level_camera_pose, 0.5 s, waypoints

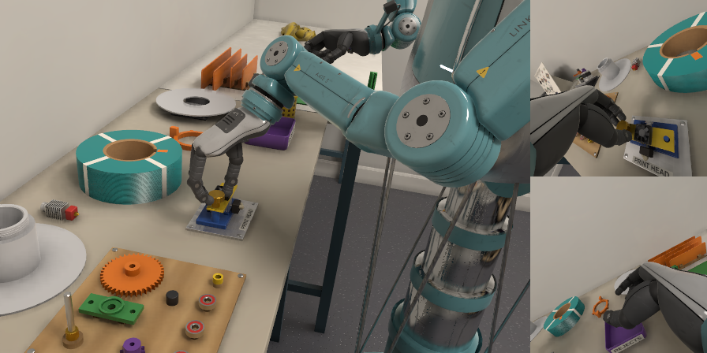R 131 263 1077, -63 39 -67, -72 2 69, 22, tips 15 21 124, 15 73 125, 6 44 74. L -43 383 668, -1 100 1, 84 0 55, 20, tips 14 -28 125, 21 -63 126, 4 -63 126. Base. Camera 450, 4 46 88, 100 -9 0
R533566519437539433428502569022t500500500i500500500m500500500 L489596417499600501584500555020t500500500i500500500m500500500 B500500500

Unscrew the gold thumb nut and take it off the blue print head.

Rm500500501 L490596417500600500586500450029t500504499i500495500m500496500
